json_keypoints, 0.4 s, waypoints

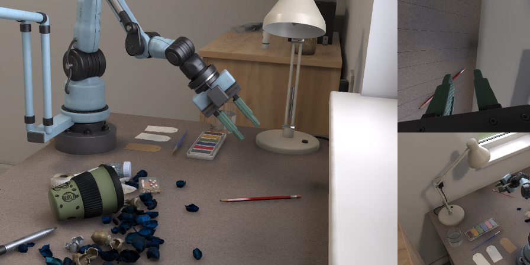R 425 -129 129, 69 8 -72, 69 23 69, 34. Camera 560 -1279 469, -19 94 -29, 98 22 4
{"arm": {"points": [341.7, -138.9, 215.5, 406.0, -135.6, 110.7, 443.2, -123.4, 147.8]}}

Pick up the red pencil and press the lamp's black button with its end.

{"arm": {"points": [363.4, -191.3, 188.3, 429.0, -153.3, 91.5, 465.3, -180.6, 120.3]}}
